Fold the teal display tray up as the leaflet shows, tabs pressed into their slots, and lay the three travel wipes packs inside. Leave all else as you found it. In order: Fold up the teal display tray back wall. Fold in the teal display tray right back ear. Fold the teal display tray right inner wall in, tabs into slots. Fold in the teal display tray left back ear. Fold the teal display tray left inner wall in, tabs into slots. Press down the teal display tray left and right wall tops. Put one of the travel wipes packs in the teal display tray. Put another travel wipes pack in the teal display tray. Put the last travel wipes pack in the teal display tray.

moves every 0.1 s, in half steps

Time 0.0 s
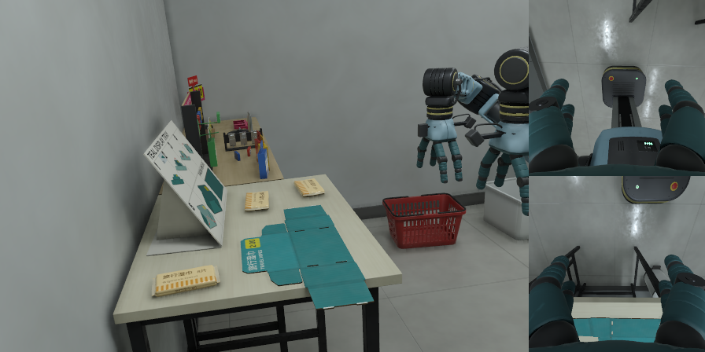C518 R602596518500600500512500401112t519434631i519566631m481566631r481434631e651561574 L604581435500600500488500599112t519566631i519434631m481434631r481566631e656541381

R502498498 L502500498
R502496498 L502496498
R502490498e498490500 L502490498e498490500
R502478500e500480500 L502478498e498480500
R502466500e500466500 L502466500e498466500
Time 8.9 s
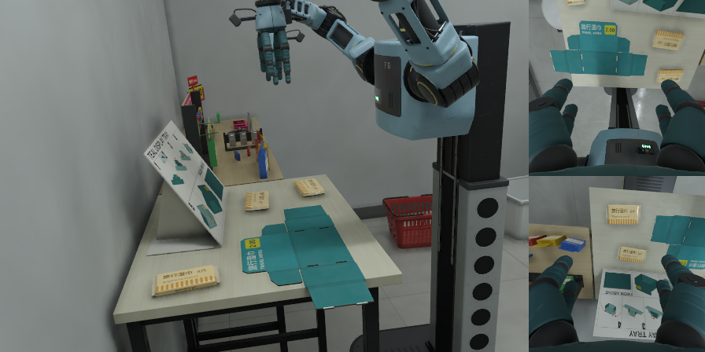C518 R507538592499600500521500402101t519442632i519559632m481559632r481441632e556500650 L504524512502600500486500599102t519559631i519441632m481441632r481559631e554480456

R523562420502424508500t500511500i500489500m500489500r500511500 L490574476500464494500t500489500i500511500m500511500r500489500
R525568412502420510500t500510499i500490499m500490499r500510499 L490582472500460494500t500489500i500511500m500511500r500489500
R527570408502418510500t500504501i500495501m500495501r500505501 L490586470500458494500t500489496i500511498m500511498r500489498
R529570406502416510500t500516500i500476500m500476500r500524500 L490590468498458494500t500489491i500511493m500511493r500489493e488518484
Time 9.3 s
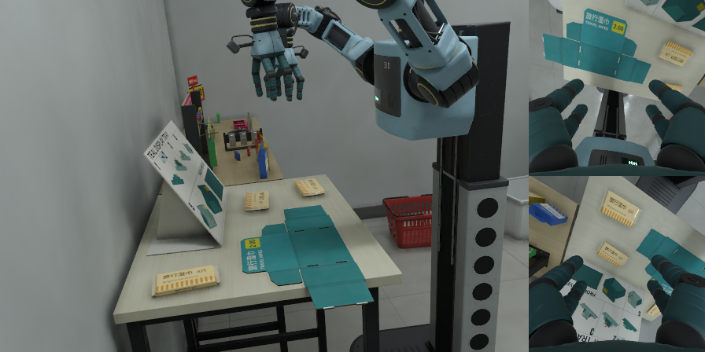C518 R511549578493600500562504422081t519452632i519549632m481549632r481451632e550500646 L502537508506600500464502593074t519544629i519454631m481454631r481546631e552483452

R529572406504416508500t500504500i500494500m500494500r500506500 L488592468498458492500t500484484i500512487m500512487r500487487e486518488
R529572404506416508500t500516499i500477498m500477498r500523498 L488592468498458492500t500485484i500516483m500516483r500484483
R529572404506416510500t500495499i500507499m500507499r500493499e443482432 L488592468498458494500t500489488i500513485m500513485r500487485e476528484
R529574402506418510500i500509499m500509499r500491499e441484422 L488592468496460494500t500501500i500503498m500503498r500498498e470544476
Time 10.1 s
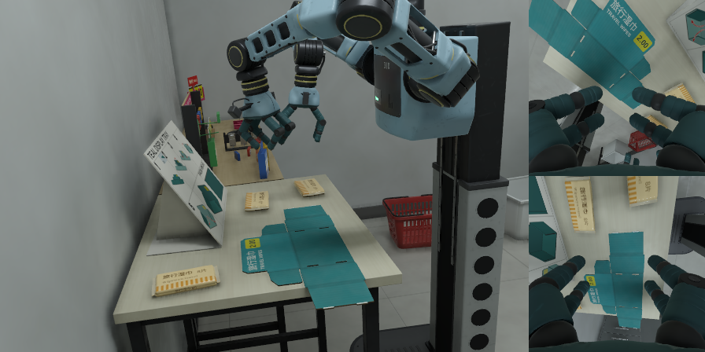C518 R518572548484599500599516501075t519454631i519545631m481545631r481455631e531496621 L497567498514599501427509568030t519523611i519477612m481477612r481523612e544495445

R529572406512416510500 L488590470494458492500t500498498i500505495m500505495r500495495e470562482
R527572408514416510500 L488590472494458492500t500505502i500493501m500493501r500506501e472556488
R527572410514418510500 L488590472492458494500i500495501m500495501e474558490
R525570414516418512500 L488590474492456494500e474558492
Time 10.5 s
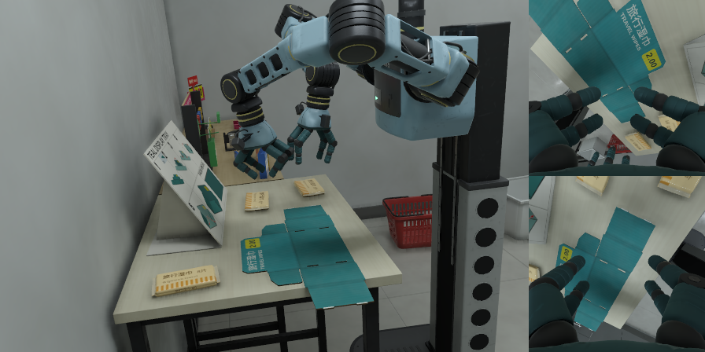C518 R523586531478598499583519553075t519454631i519546631m481546631r481454631e523498601 L495584492519598502412516545035t519526611i519475611m481475611r481525611e539505443

R525570416516416512500 L488590476492456494500e474558498
R523568420518416512500 L488588480492454492500e474564500
R523568424520416512500 L488588480490454492500e476562504
R521566430522416512500 L488584484490454492500
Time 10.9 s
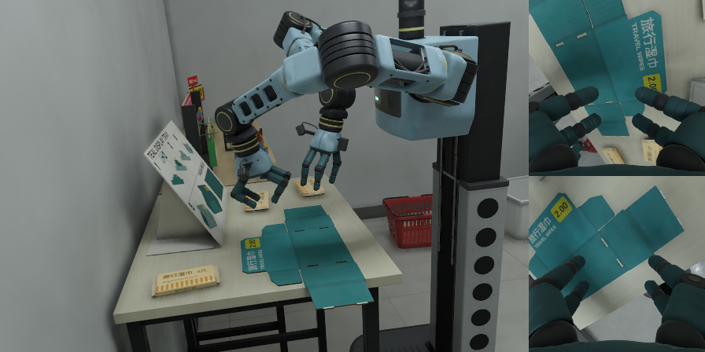C518 R526596519473596499552516584075t519454631i519546631m481546631r481454631e521504583 L493597489523597502405522522037t519526611i519474611m481474611r481526611e535515442

R519564434524414512500 L488582488488454492500e478556514
R514560442524416512500 L490574494488458494500e480558514
R512558448522422512500e504558438 L492568498490464494500
R510560452516442510500e494582456 L492560502
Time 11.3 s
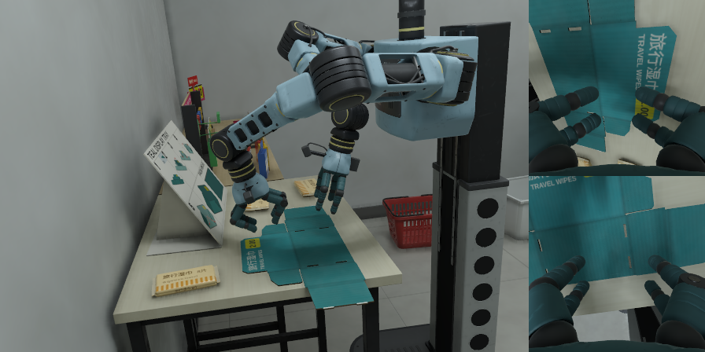C518 R529607507468595498502503600075t519454631i519546631m481546631r481454631e523511568 L490612487527596503404528494037t519526611i519474611m481474611r481526611e532525445

R508562458510466506500e490594468 L494554506
R506548472e494574478 L496536508
Re498542488
R502508496
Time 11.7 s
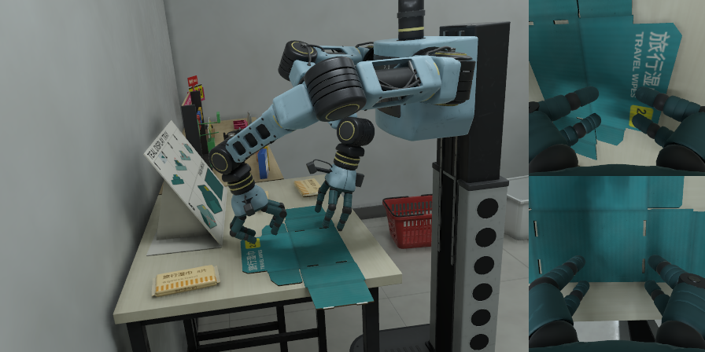C518 R530615502466594498492499600075t519454631i519546631m481546631r481454631e522524564 L489618487528596503404528492037t519526611i519474611m481474611r481526611e530529447

R502500500498500502500 L502500502
R500500502
hold
hold
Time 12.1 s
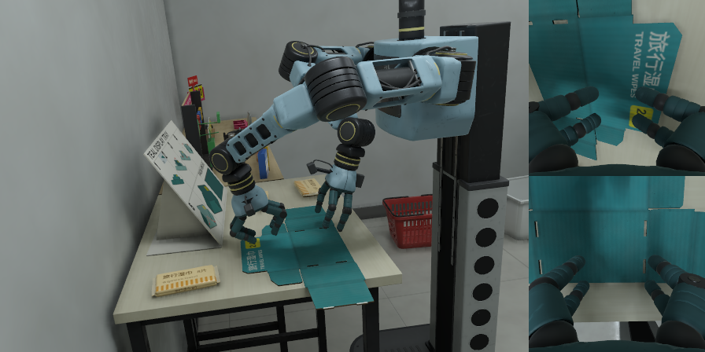C518 R529615502466594497491500600075t519454631i519546631m481546631r481454631e522524564 L489618487528596503404528492037t519526611i519474611m481474611r481526611e530529447

hold
L504498502500498500500
R504498504 L504496502
L504496502
hold
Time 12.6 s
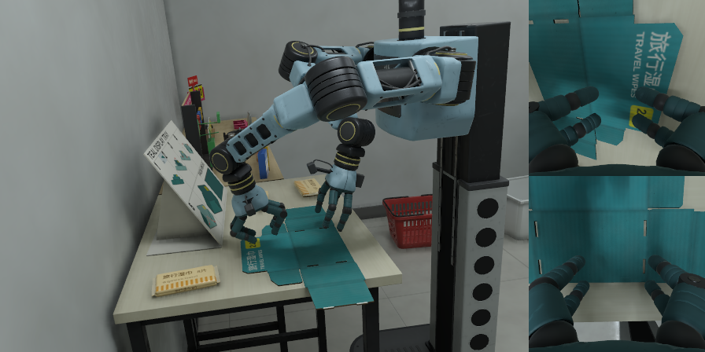C518 R530615502466594497492500600075t519454631i519546631m481546631r481454631e522524564 L490618487528596503404528491037t519526611i519474611m481474611r481526611e530529447

hold
hold
R494512500e494522506 L482506502500500496500t500491498i500510498m500510498r500491498
R486526500e490544510 L460514500500500492500t500498499i500503499m500503499r500497499
R482538502e486560518 L440526500500500488500t500496497i500508496m500508496r500492496
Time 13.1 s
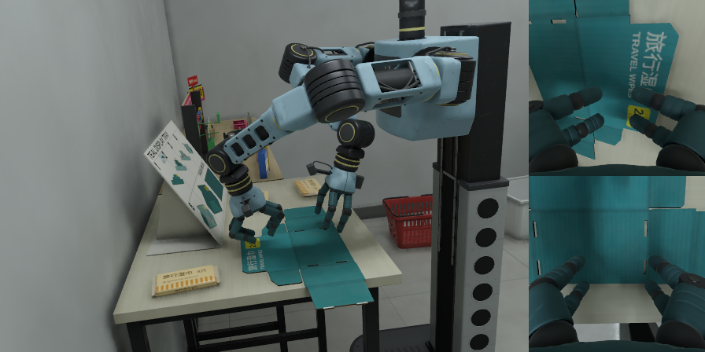C518 R529617502466594497491500600075t519454631i519546631m481546631r481454631e521527564 L487619487529596503405530492027t519521610i519478610m481478610r481522610e529531450

R484540502 L436534497500502488500t500495499i500504499m500504499r500496499
R492534502 L448540500t500495497i500506496m500506496r500494496
R500528502 L464542500500500496500t500492495i500511493m500511493r500489493
R504520502e496546512 L484536500500500498500t500499499i500503499m500503499r500497499
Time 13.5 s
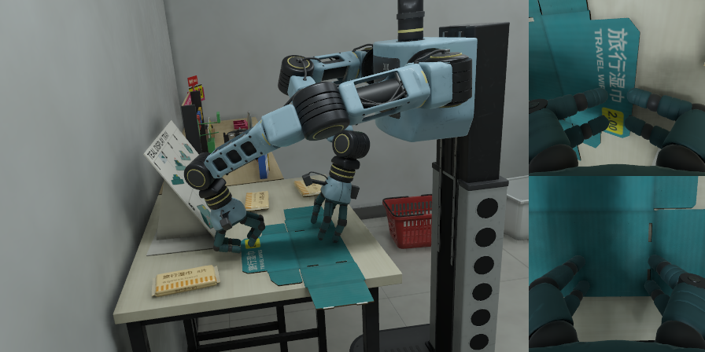C518 R526622502466594497492500600075t519454631i519546631m481546631r481454631e520534565 L478624487535593503407535492018t519518608i519483607m481483607r481517608e525542462

R504516502e494548518 L494528502t500496499i500506498m500506498r500494498
R502516502 L500520502t500501502i500495504m500495504r500505504
Rr500499501 L500514502i500496504m500496504
Lt500502502
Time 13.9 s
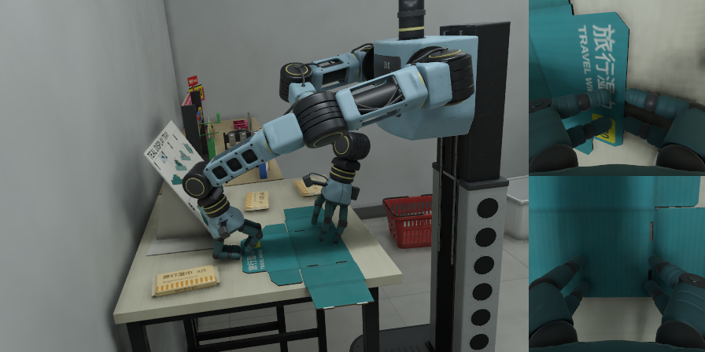C518 R526623502466594497492500600075t519454631i519546631m481546630r481454630e520539568 L477629487536593503407536492014t519516608i519486607m481486607r481515607e524547467

Rm500500501 Lt500501501r500502502
hold
Rm500499502 Lt500502502
Lr500502502
hold
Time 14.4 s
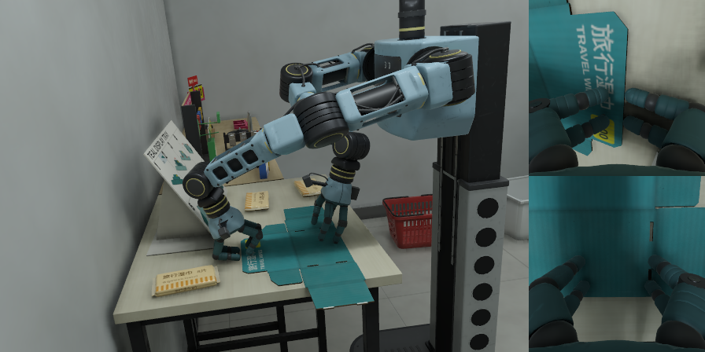C518 R526623502466594497492500600075t519454631i519546631m481546631r481455631e519539568 L476630487536593503407536492016t519516608i519484609m481484609r481515608e524547467

Rr500499501 L506500498
R502516500 L512498498t500502502
R502516498 L518496498r500503502
L522498498t500502502
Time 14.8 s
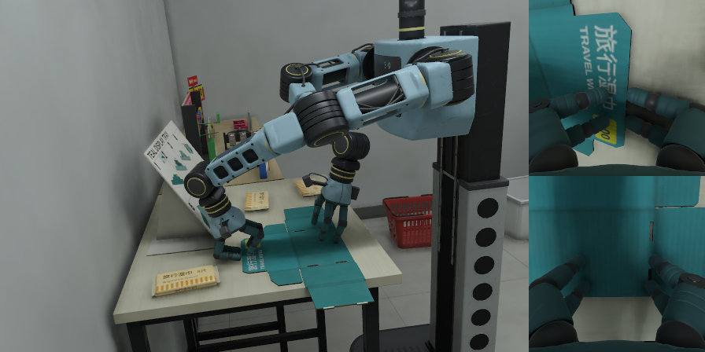C518 R527623502467594497492500600075t519454631i519546631m481546631r481455631e520539568 L477629487535593503407536492017t519517609i519484609m481484609r481516609e525545465

Rr500498501 L518498500t500502501
Rm500498501 L514498500
L512498500t500499500r500499500
Rm500497501r500497501 L510496500
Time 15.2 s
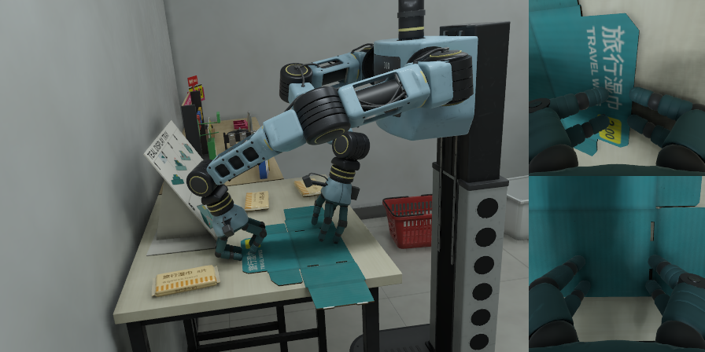C518 R527623502467594497491500600075t519454631i519546631m481547631r481456631e520539567 L479628487535594503407535492020t519520611i519484609m481484609r481520611e525543462

Rr500496501 L510490500t500497499r500496499
L510482500t500496498
Rm500496501 L512470500t500495498r500495498
Rr500495501 L514460500t500494497r500494497
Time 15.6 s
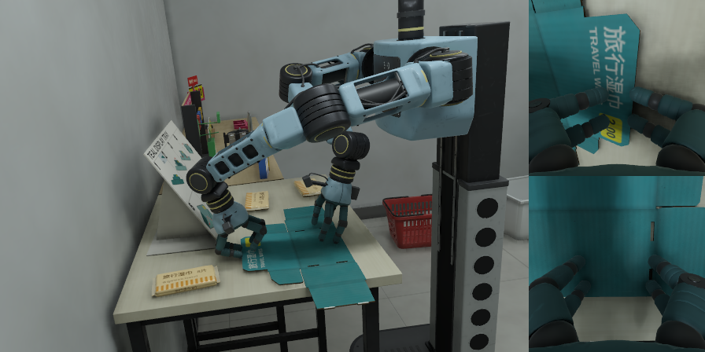C518 R527623502467594497491500600075t519454631i519546631m481547631r481456631e520539568 L479627487535593503407536492021t519520611i519484609m481484609r481521611e525541461

L520450502r500493497
Rm500495501 L526440502t500493497r500493497
L536436504t500493497r500493497
Rr500494501 L544434504t500493497r500493497
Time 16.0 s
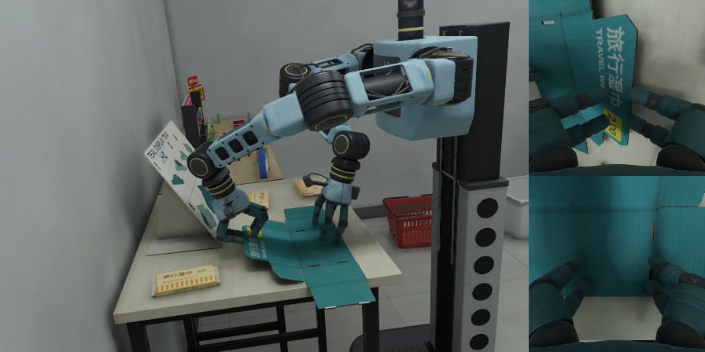C518 R527623502467594497491500600075t519454631i519546631m481547631r481456631e519539568 L481618487535594503407535492019t519519610i519484609m481484609r481519610e526534455

L536448504t500494497r500493497
L516472502
Rm500495500r500494500 L488510500t500507502i500490502m500490502r500506502
L464548498t500511503r500510503
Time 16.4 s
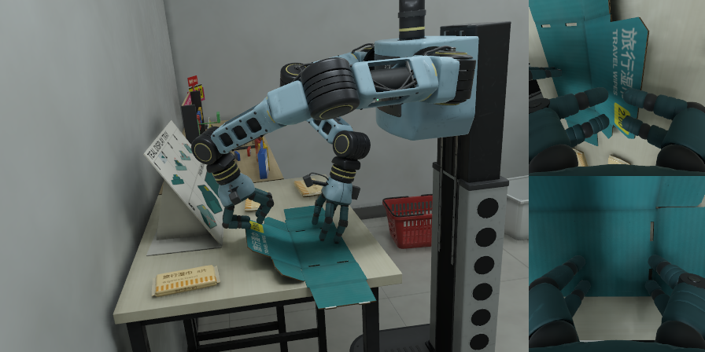C518 R527623502467594496491501600075t519454631i519546631m481547631r481455632e519539568 L484610487535593503407536492016t519515608i519482610m481482610r481514607e527530452

Rm500495500r500493500 L458574498t500511503i500491501m500491501r500512503
Rm500495501 L470590498t500506501r500508502
L486578498t500503501
Rm500495501r500494500 L498548498
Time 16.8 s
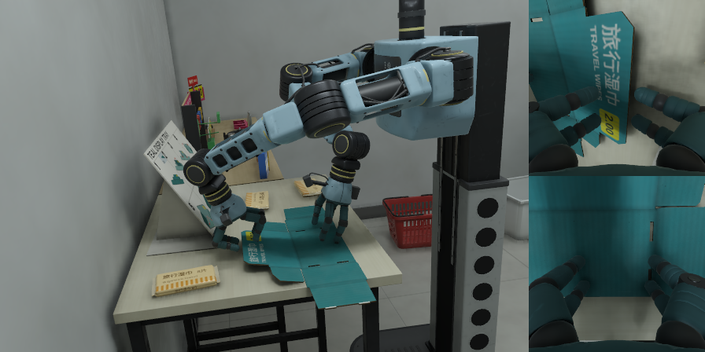C518 R527623502467594496491501600075t519454631i519546631m481546631r481455631e519539568 L479622487537593503407537492036t519525610i519474611m481474611r481525610e525541462

L500520498
hold
Rr500493500
hold
Rm500494501
Rr500493499
L500502496
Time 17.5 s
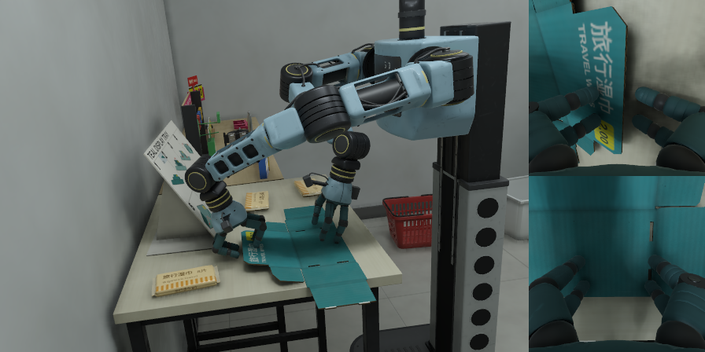C518 R527623502467594497491500600075t519454631i519546631m481546631r481454631e519539568 L478626487536593503407536492037t519526611i519474611m481474611r481526611e525543462

hold
L500502496
R500516498500502502500
hold
Rr500493501
hold
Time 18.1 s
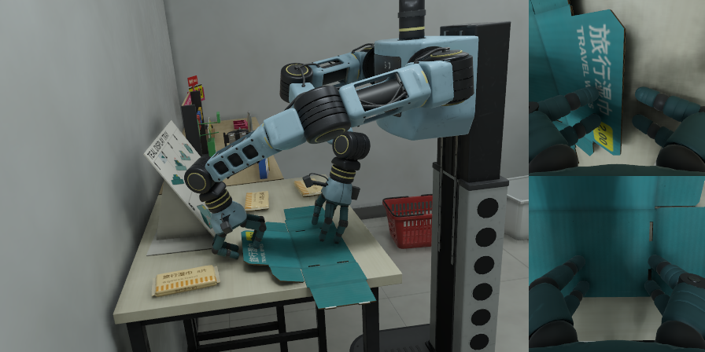C518 R527623502467594497491500600075t519454631i519546631m481546631r481454630e520539567 L478626486536593503407536492037t519526611i519474611m481474611r481526611e525543463

Rm500494502 L504502498
L512506498
L522510496500498500500
L528508496
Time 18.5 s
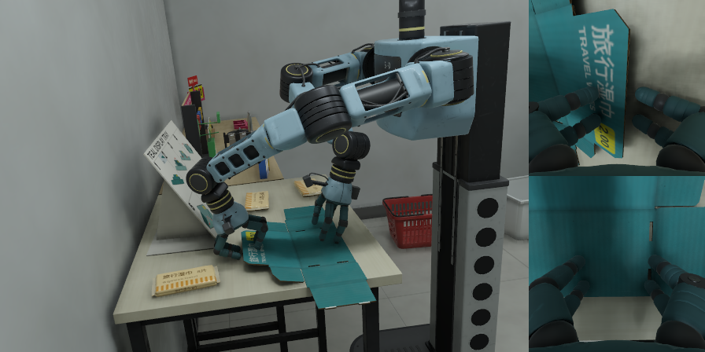C518 R527623502467594497491500600075t519454631i519546631m481546631r481454631e520539568 L480627486536593503407536492037t519526611i519474611m481474611r481526611e525543461

L528500498
L524488500
L520476498
L520464490500500502500e508462468
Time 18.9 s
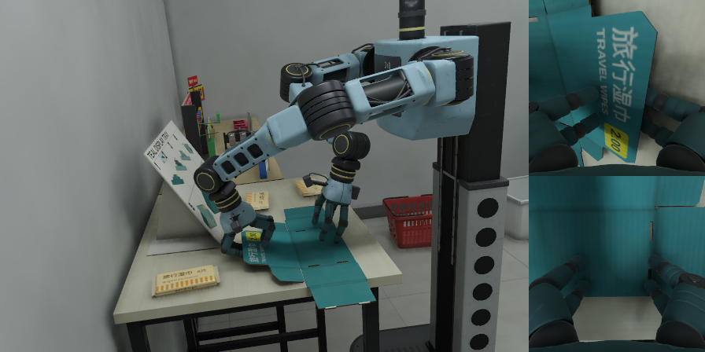C518 R527623502467594497491500600075t519454631i519546631m481546632r481455631e520539568 L484626486536593503407536491037t519526611i519474611m481474611r481526611e526540456

Rm500494500 L522454480500500504500e514450456
L528446470500500508500
Rr500493500 L536444462500500512500
Rm500495501 L544444458498500518500
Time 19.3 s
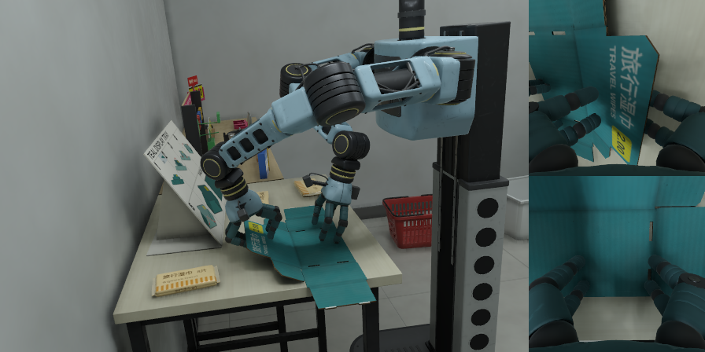C518 R527623502467594497491500600075t519454631i519546631m481546631r481454631e519539568 L488618482531595503405531491037t519527611i519474611m481474611r481527611e530531447

Rm500495501 L552450458498500524500i500503498m500503498e565456409
L558458462498500530500e573470409
L562470471498500532500i500504499m500504499e581484411
L564484485498500534500i500504500m500504500e577496425
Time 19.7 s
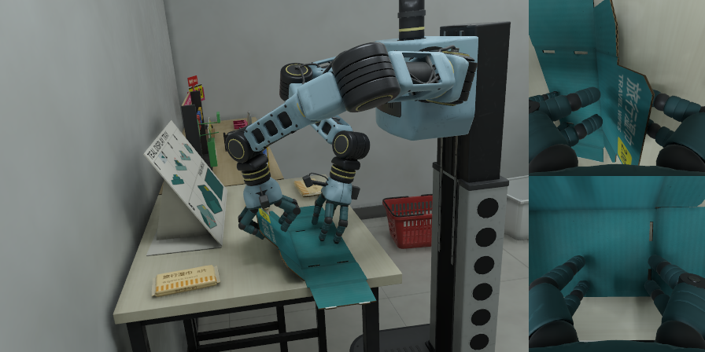C518 R527623502467594497491500600075t519454631i519546631m481546631r481454631e519539568 L496610476515599501402515491035t519527611i519476609m481476609r481527611e542524431

L562498495496500534500t500495498i500506497m500506497r500492497e568512439
L558512502496500534500t500489494i500512492m500512492r500484492e560518448
L552522504498500534500t500486492i500515489m500515489r500480488e552528460
L542528506498500528500t500491495i500512492m500512492r500485491e540526468
